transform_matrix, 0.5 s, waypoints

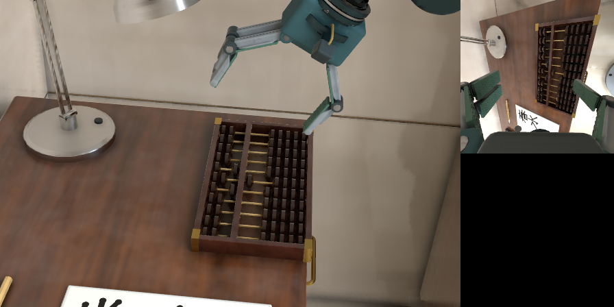R 564 318 166, 35 35 -87, -62 -61 -49, 164. Camera -205 1047 830, 61 -53 -59, -64 -77 4
matrix: 0.704 -0.619 0.349 0.564 -0.710 -0.613 0.346 0.318 0.000 -0.491 -0.871 0.166; gripper: 0.164

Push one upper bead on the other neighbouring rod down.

matrix: 0.704 -0.620 0.347 0.562 -0.710 -0.614 0.343 0.316 0.000 -0.488 -0.873 0.166
